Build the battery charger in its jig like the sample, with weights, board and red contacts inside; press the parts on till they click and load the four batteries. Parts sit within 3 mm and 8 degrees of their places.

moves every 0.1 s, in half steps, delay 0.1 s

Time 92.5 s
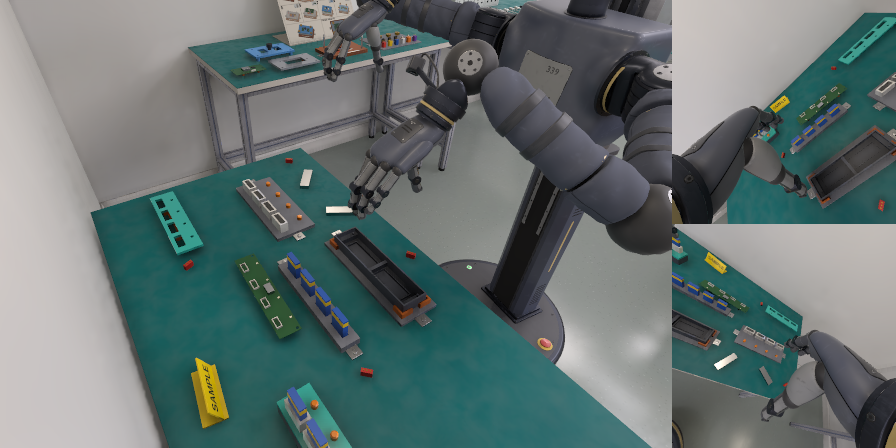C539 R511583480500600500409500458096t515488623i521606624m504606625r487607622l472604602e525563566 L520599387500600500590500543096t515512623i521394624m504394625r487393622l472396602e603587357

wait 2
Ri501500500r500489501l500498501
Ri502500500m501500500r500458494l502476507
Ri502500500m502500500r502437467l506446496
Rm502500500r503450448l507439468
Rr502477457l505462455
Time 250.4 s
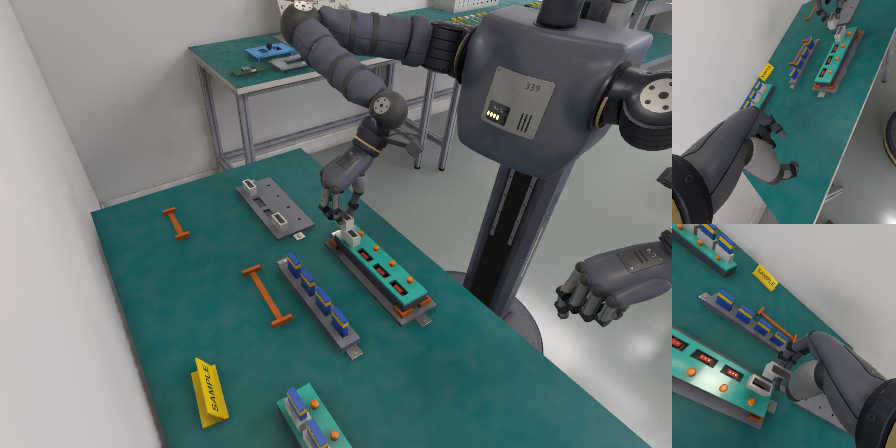C539 R506633414498600499417498445014t515532624i524560626m506561625r490543556l478542551e481564491 L588616342502600500600498498027t515482624i515424625m507457574r490460566l479461559e689572352

R538518470
R521522484
R505528494
R500528500
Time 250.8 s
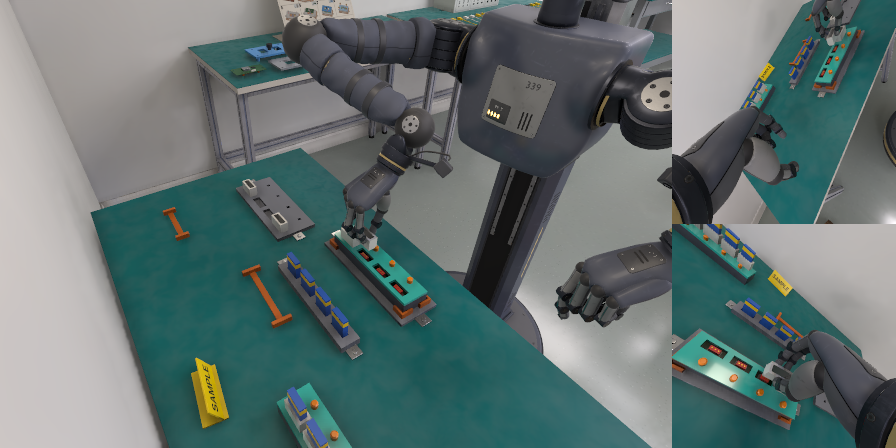C539 R516638406499600499417498445014t515532624i524560626m506561625r490543556l478542551e483567477 L588616342501600500600499498027t515482624i515424625m507457574r490460566l479461559e689572352

R499522502
R500514500
R500506500
hold
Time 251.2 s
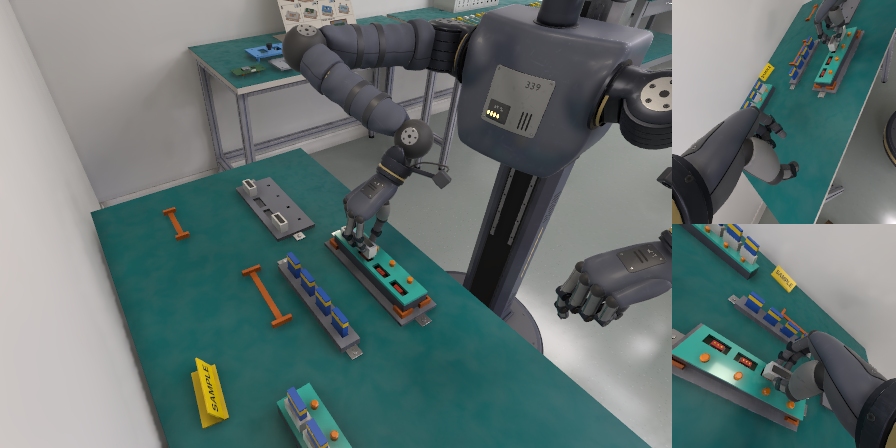C539 R516643406499600499417498445014t515532624i524560626m506561625r490543556l478542551e483570476 L588616342501600500600499498027t515482624i515424625m507457574r490460566l479461559e689572352

hold
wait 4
R500500500500504500500
R499502502499506502500
R500506500499504502500
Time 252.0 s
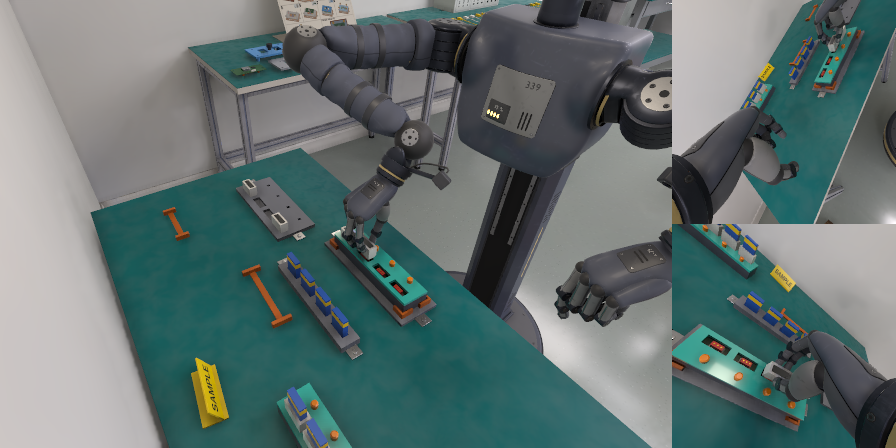C539 R516643406499600499416498446014t515532624i524560626m506561625r490543556l478542551e483571476 L588616342501600500600499498027t515482624i515424625m507457574r490460566l479461559e689572352

R500508500
R500508500
R502508501
R500514500e501500496
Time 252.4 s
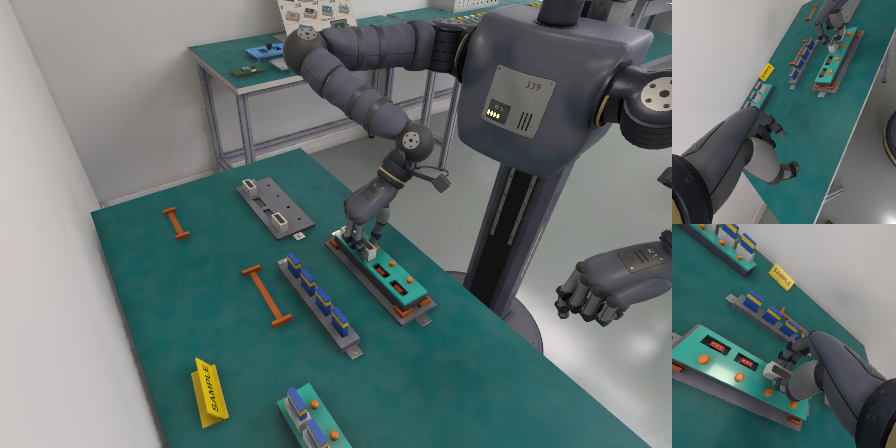C539 R516644406498600498415497447014t515532624i524560625m506561625r490543556l478542551e484572475 L588616342501600500600499498027t515482624i515424625m507457574r490460566l479461559e689572352

R499518502
R499522502501500498500
R499524502
hold
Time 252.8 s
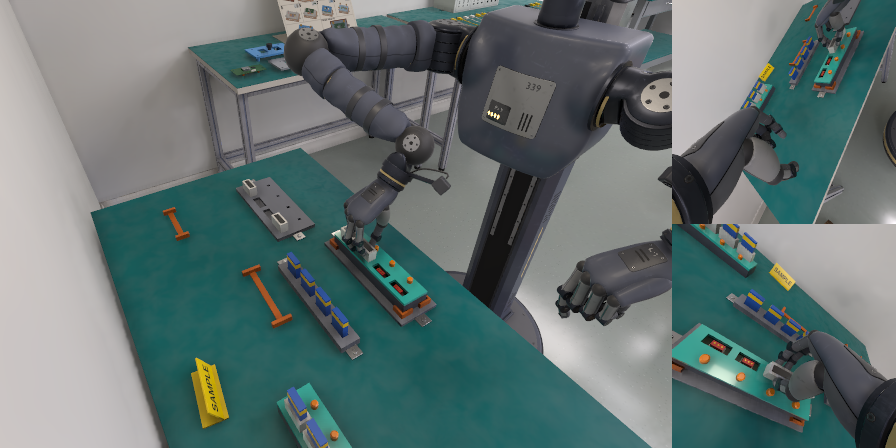C539 R516645406498600497415497447014t514532624i524560625m506561625r490543556l478542551e484572474 L588616342501600500600499498027t515482624i515424625m507457574r490460566l479461559e689573352

hold
hold
R500508503t503524491i497488496m500489495
R500500503t501508498i499496499m500496499
R499498502t500499500i500501500m500501500
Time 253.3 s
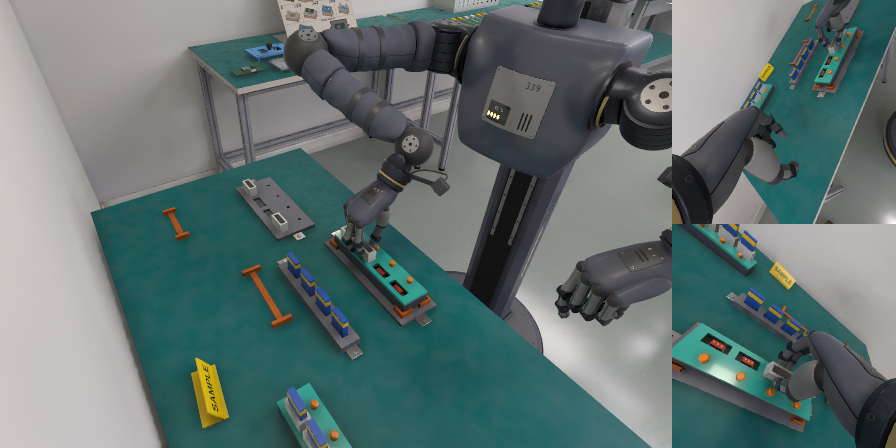C539 R516646406498600498415497447014t514532624i524560625m506561625r490543556l478542551e484572475 L588616342501600500600499498027t515482624i515424625m507457574r490460566l479461559e689573352

R500496503t500498500i501502500m499502500
R502480501t500497500i500503500m500503500
R499464502t500496500i500503500m500503500
R488466511i500504500m500504500r500498504l501498503
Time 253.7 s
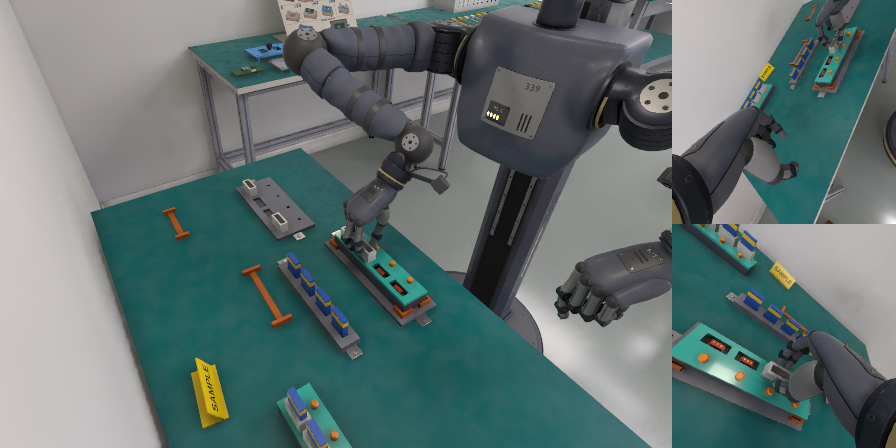C539 R516644406499600498415498447020t514529625i524563626m506564626r490543556l478542551e484571475 L588616342502600500600498498027t515482624i515424625m507457574r490460566l479461559e689573352

R475476524m500502500r500499504l501497504
R452480546i500502500r500498507l500499504e484478578
R428482568t501500500r500500504l500499502e485478612
R415494580r500500504l500500502e491494633
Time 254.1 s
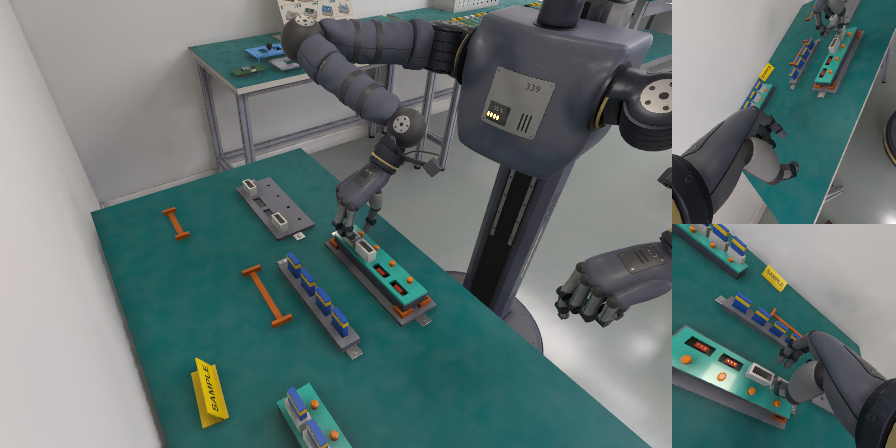C539 R510638411498600498415498447026t514526625i524567626m506567626r490541560l478540554e481567485 L588617342501600500600499498027t515482624i515424625m507457574r490460566l479461559e689573352

R411508585501498498500i499500500r500500502e503508638
R411514585r500500502l501500502e514510636
R410512583r500500502
R410512583l500500502
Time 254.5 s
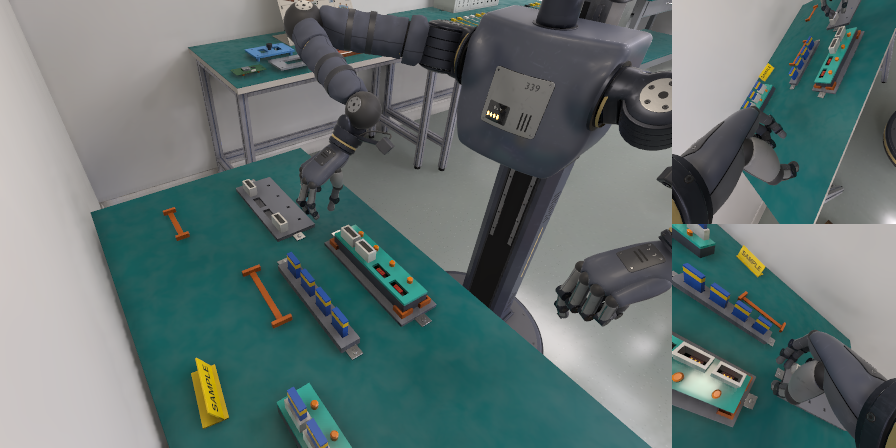C539 R491638429499600499416499447026t515526625i524567626m506567625r490541564l478540557e481567515 L588616342501600500600499498027t515482624i515424625m507457574r490460566l479461559e689572352

R410514583500498500500r500499501l500500502
R410514583r500499501
R408514585
R411514585503500500500
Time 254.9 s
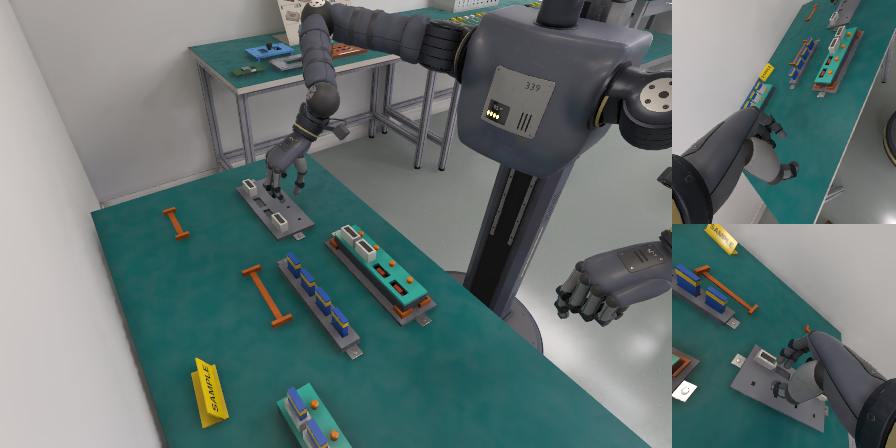C539 R470641448500600499416499446026t515526625i523567626m506567625r490540566l478540559e490572540 L588616342501600500600499498027t515482624i515424625m507457574r490460566l479461559e689572352

R412514583
R420514574
R433514561500498500500
R454516543
